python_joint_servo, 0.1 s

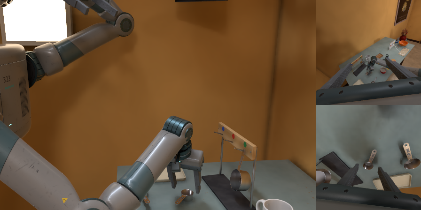R joints 44 9 -37 93 -134 98 162, 657 11 858, 17 38 -91, -91 41 0, 73. L joints 113 31 -23 137 -77 114 77, 373 128 1431, 72 -48 -50, -55 -83 0, 128. Torso joints 715. Camera 524 -894 1371, 4 97 -24, 100 -4 1
right.servo_j([0.770, 0.162, -0.654, 1.629, -2.347, 1.711, 2.834])
right.gripper.move(0.073)
left.servo_j([1.969, 0.541, -0.393, 2.397, -1.341, 1.995, 1.339])
left.gripper.move(0.128)
torso.move(0.715)

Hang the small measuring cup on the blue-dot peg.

right.servo_j([0.752, 0.145, -0.674, 1.575, -2.376, 1.652, 2.807])
